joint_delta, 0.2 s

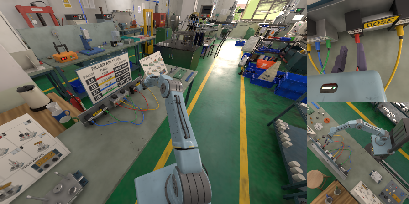R joints 13 60 18 59 -130 -38 -68, 843 42 103, 60 51 -62, 64 -77 -1, 26. Torso joints 496. Camera 20 158 641, 71 -23 -66, -31 -95 0

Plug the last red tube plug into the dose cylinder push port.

R538440541599511521449500
